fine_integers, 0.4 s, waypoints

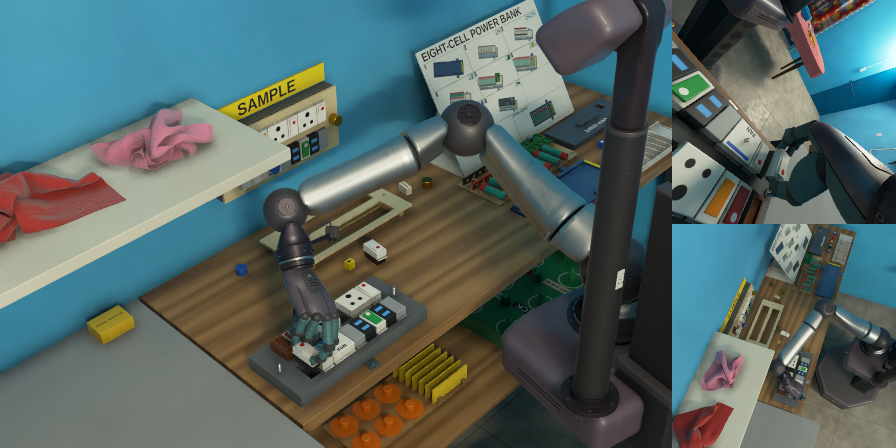R 284 465 74, -9 39 -92, -98 -22 1, 40, tips 15 20 124, 24 74 125, 6 75 125, -10 43 56, -22 42 51. Base. Camera -785 955 1148, 73 -38 -57, -50 -87 -5
28430,46522,7427,-22246,17837,4733,3981,1465,1981,12427,2379,7444,12530,596,7479,12475,-978,4285,5626,-2177,4169,5136,0,0,0

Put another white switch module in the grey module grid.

28394,46506,5445,-22241,17831,4737,2503,1664,3982,12019,2330,6486,12348,557,6631,12216,-998,4231,5590,-2140,4169,5133,5,10,1
